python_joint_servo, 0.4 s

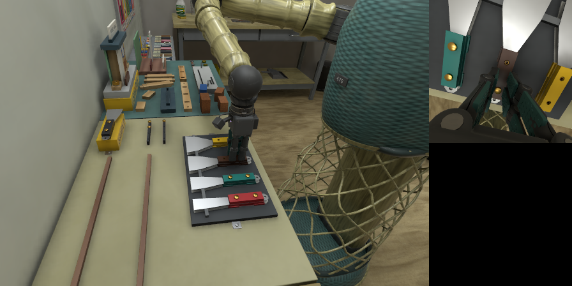R joints 98 23 72 119 89 74 -81, 554 69 51, 0 0 -100, -7 -100 0, 18. Torso joints 662. Base. Camera 778 635 523, -21 -78 -59, -97 23 4
arm.servo_j([1.719, 0.397, 1.255, 2.083, 1.560, 1.284, -1.406])
arm.gripper.move(0.018)
torso.move(0.662)
base.move(0.000, 0.000, 0.000)

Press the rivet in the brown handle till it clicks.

arm.servo_j([1.726, 0.399, 1.260, 2.084, 1.569, 1.288, -1.408])
